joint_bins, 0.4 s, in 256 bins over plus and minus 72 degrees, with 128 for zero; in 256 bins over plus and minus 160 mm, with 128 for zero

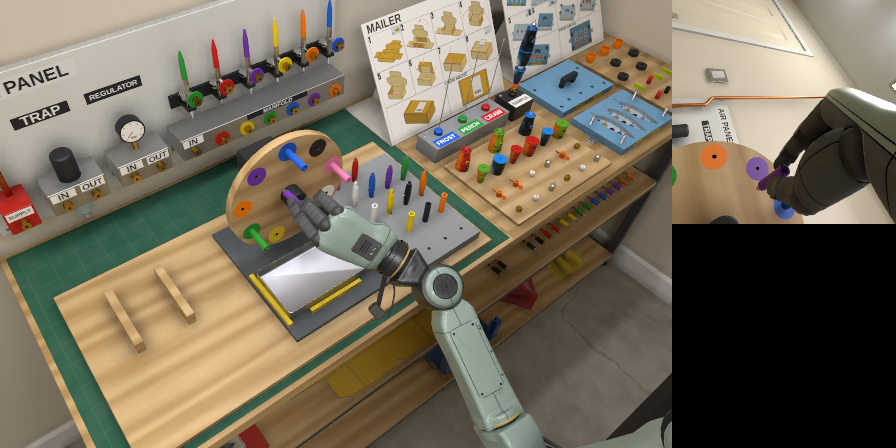R joints 82 8 115 81 -33 -113, 296 -594 1044, 28 -96 -6, 68 15 72, 0, tips 19 42 148, 22 69 150, 8 54 76, -14 51 68. Torso joints 513. Base. Camera 517 27 1732, -28 -61 -74, -92 39 3

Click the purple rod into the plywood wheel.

123 134 119 145 131 105 0 128 128 128 128 128 128 128 128 128 128 128 128 128 128 128 128
